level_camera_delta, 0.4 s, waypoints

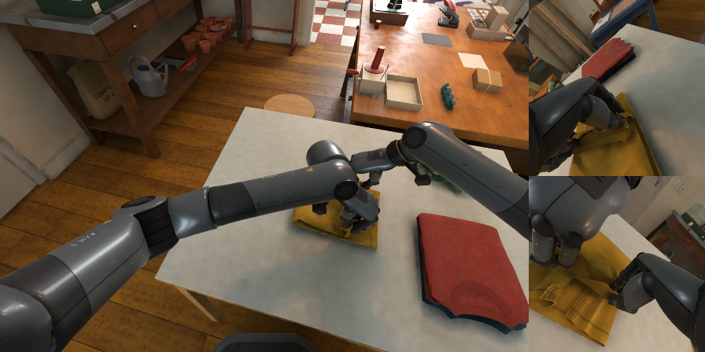R 260 566 406, 1 100 -2, -95 1 30, 1, tips 16 32 124, 24 49 124, 6 50 125, -13 48 121. L 220 566 282, -1 100 -1, -96 -1 27, 0, tips 15 -39 125, 24 -54 126, 6 -55 125, -13 -48 121. Base. Head 0 52. Camera 1354, 0 79 62, 100 0 0

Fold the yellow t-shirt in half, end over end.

R489500503499500501499t502518495i499490496m500494497r500500500 L490500502500499500500t504480493i499512495m500506497r500500500 B500500500 E501500
